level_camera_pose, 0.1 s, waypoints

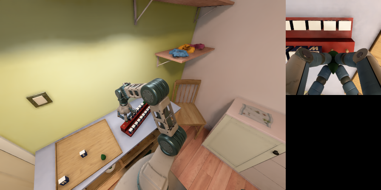R -141 638 506, -1 100 0, -98 -1 -21, 17, tips 0 -18 157, 18 0 157, 0 18 157, -18 0 157. Base. Camera 1581, 0 62 78, 100 0 0
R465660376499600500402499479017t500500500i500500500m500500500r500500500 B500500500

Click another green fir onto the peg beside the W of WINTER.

R465661377500600500402500480003t500510495i483500491m500482490r517500491
